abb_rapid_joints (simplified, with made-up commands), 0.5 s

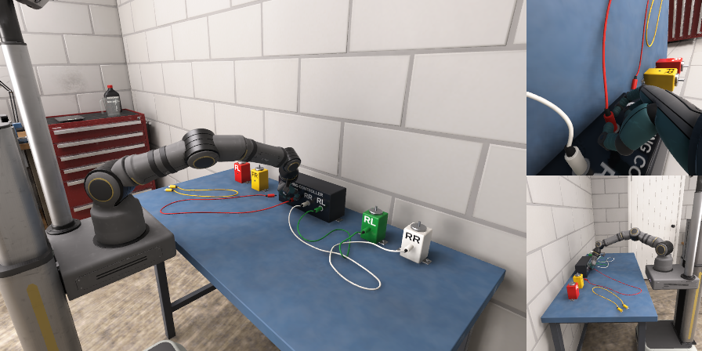R joints 44 66 46 61 -11 48 -125, 642 -123 43, 53 -22 -82, -3 96 -28, 8, tips 16 25 90, 16 52 92, 5 38 53. Torso joints 511. Base. Camera -121 -856 526, 60 72 -34, 76 -65 -2
MoveAbsJ [43.6,65.6,46.2,61.2,-11.4,48.2,-125.3], v10, fine, tool0;
g_MoveTo 7.7;
Set_thumb [16.4,24.5,89.8];
Set_index [16.2,52.0,91.8];
Set_middle [5.2,37.7,52.9];
Set_torso [510.9];
Set_base [0.0,0.0,0.0];

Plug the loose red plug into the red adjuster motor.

MoveAbsJ [54.8,50.8,50.3,88.9,-5.9,32.9,-117.9], v300, fine, tool0;
g_MoveTo 12.2;
Set_thumb [14.8,21.9,91.0];
Set_index [14.1,57.1,91.7];
Set_middle [5.2,36.8,61.7];
